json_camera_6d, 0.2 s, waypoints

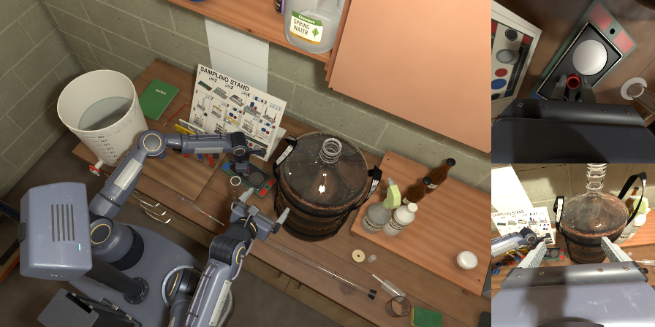R 63 112 1055, 48 -45 75, 85 46 -26, 109. L 3 28 1571, 14 47 87, -8 88 -46, 26. Base. Camera 1448, -2 -46 -89
{"right": {"position": [0.063, 0.112, 1.055], "rotation": [0.231, -0.764, -0.603, 0.845, 0.465, -0.264], "gripper": 0.109}, "left": {"position": [0.003, 0.028, 1.571], "rotation": [0.986, 0.002, -0.164, -0.078, 0.884, -0.460], "gripper": 0.026}, "base": [0.000, 0.000, 0.000]}

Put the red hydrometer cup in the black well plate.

{"right": {"position": [0.063, 0.112, 1.055], "rotation": [0.231, -0.764, -0.603, 0.845, 0.465, -0.264], "gripper": 0.109}, "left": {"position": [0.003, 0.028, 1.571], "rotation": [0.987, 0.002, -0.163, -0.078, 0.884, -0.460], "gripper": 0.039}, "base": [0.000, 0.000, 0.000]}
